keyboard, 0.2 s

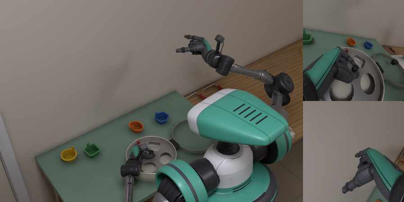R 111 922 1444, -94 8 33, 34 3 94, 72, tips 15 -12 123, 15 106 124, 6 44 75, -10 40 66, -21 39 60. L -30 1362 1250, 67 57 48, 58 0 -81, 11, tips 15 -29 124, 15 -64 126, 7 -45 62, -10 -43 56, -22 -42 51. Base. Camera 2286, -1 65 76, 100 2 0

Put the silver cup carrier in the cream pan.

R> x1 L> z7 thumb 0 4 0 index 0 -5 0 middle 0 0 2 ring 0 1 2
